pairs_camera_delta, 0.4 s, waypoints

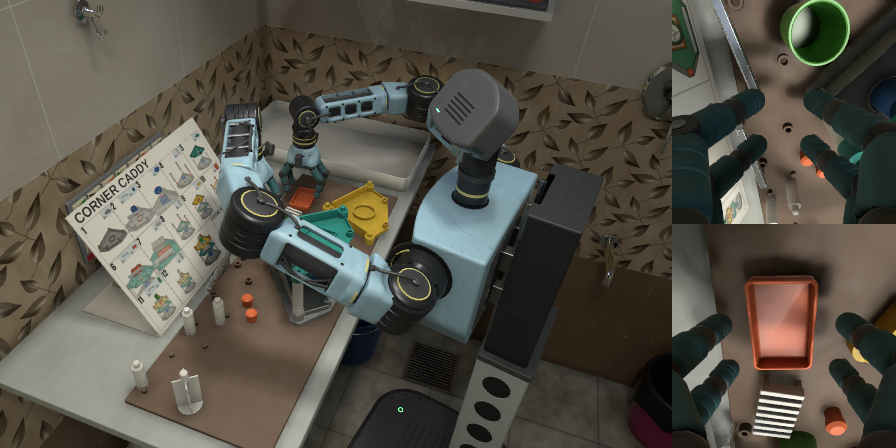R -86 -100 1464, -4 78 62, 96 21 -20, 67, tips 19 -42 131, 19 42 131, -19 42 131, -19 -42 131. L -175 -34 1232, 6 80 59, 91 21 -37, 25, tips 19 20 131, 19 -20 131, -19 -20 131, -19 20 131. Base. Camera 904, 4 -78 -63

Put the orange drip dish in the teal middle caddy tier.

R: position x=+0 y=+0 z=+0 grip=+1 thumb thumb_x=+0 thumb_y=+0 thumb_z=+0 index index_x=+0 index_y=+0 index_z=+0 middle middle_x=+0 middle_y=+0 middle_z=+0 ring ring_x=+0 ring_y=+0 ring_z=+0 | L: position x=-44 y=+32 z=+42 rotation rx=+0.7 ry=-14.3 rz=-11.2 grip=+1 thumb thumb_x=+0 thumb_y=+0 thumb_z=+0 index index_x=+0 index_y=+0 index_z=+0 middle middle_x=+0 middle_y=+0 middle_z=+0 ring ring_x=+0 ring_y=+0 ring_z=+0 | base forward=+0 left=+0 turn_left=+0.0
